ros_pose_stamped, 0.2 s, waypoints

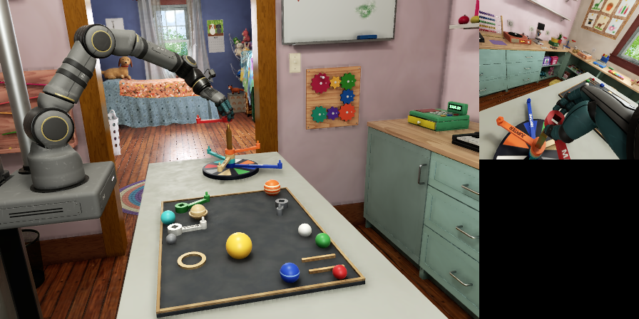R 557 203 198, 39 17 -91, 40 -92 0, 26, tips 13 20 104, 18 57 105, 3 59 105. Base. Camera 403 -1028 421, 14 95 -29, 99 -17 -5
pose: {position: {x: 0.5570, y: 0.2033, z: 0.1984}, orientation: {x: -0.957, y: -0.197, z: -0.210, w: 0.043}}
gripper: {position: 0.0260}
thumb: {thumb_x: 0.0132, thumb_y: 0.0198, thumb_z: 0.1042}
index: {index_x: 0.0182, index_y: 0.0574, index_z: 0.1050}
middle: {middle_x: 0.0030, middle_y: 0.0595, middle_z: 0.1051}
base: {forward: 0.0000, left: 0.0000, turn_left: 0.000}

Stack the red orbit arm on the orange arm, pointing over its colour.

pose: {position: {x: 0.5578, y: 0.2097, z: 0.1942}, orientation: {x: -0.955, y: -0.197, z: -0.216, w: 0.045}}
gripper: {position: 0.0110}
thumb: {thumb_x: 0.0142, thumb_y: 0.0349, thumb_z: 0.1002}
index: {index_x: 0.0172, index_y: 0.0494, index_z: 0.1031}
middle: {middle_x: 0.0040, middle_y: 0.0525, middle_z: 0.1031}
base: {forward: -0.0001, left: 0.0001, turn_left: 0.000}
